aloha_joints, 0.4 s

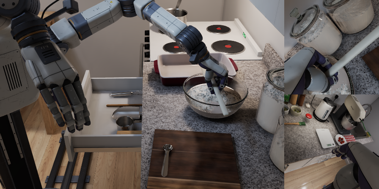R joints 122 12 -87 66 -95 90 -126, 625 -12 549, 0 0 -100, 100 0 0, 96, tips 15 -12 123, 21 106 124, 4 106 125, -13 107 122, -28 104 102. L joints -29 112 16 87 79 -54 59, 554 596 293, 0 0 -100, -75 -66 0, 0, tips 15 -42 124, 21 -53 125, 4 -52 124, -12 -48 122, -28 -51 109. Torso joints 711. Base. Camera 1110 -230 908, -64 55 -54, 66 75 -2
[-0.499, 1.963, 0.274, 1.520, 1.377, -0.935, 1.022, 0.00, 0.015, -0.042, 0.124, 0.021, -0.053, 0.125, 0.004, -0.052, 0.124, -0.012, -0.048, 0.122, -0.028, -0.051, 0.109, 2.134, 0.201, -1.525, 1.144, -1.657, 1.564, -2.200, 1.00, 0.015, -0.012, 0.123, 0.021, 0.106, 0.124, 0.004, 0.106, 0.125, -0.013, 0.107, 0.122, -0.028, 0.104, 0.102, 0.711, 0.000, 0.000, 0.000]

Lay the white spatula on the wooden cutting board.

[-0.719, 2.204, 0.403, 1.532, 1.429, -0.892, 1.236, 0.00, 0.016, -0.050, 0.121, 0.021, -0.046, 0.122, 0.004, -0.053, 0.124, -0.012, -0.048, 0.122, -0.028, -0.050, 0.109, 2.134, 0.202, -1.524, 1.144, -1.657, 1.564, -2.201, 1.00, 0.015, -0.012, 0.123, 0.021, 0.106, 0.124, 0.004, 0.106, 0.125, -0.013, 0.107, 0.122, -0.028, 0.104, 0.102, 0.711, 0.000, 0.000, 0.000]
